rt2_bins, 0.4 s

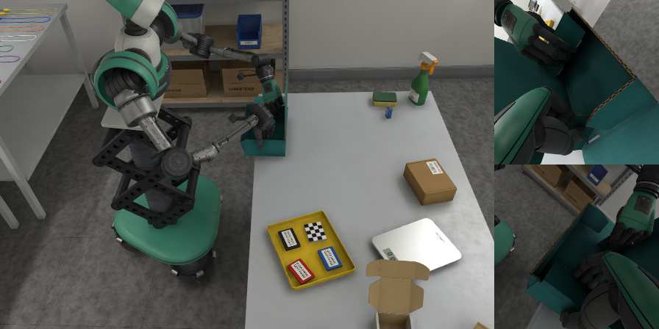R 459 -102 800, 1 -7 -100, 0 100 -7, 53, tips 16 16 124, 22 84 125, 5 83 124, -12 81 121, -28 79 109. L 515 90 789, 35 1 -94, -3 100 0, 0, tips 18 -44 123, 16 -55 126, 6 -45 62, -10 -43 56, -22 -42 51. Base. Camera 533 -1372 1917, -8 71 -70, 100 5 -6

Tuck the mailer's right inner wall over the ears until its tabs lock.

0 128 126 126 137 128 131 155 128 128 128 128 128 128 128 128 128 128 129 128 128 128 128 128 128 128 128 128 128 255 128 128 128 128 128 128 128 128 128 128 128 128 128 128 128 128 128 128
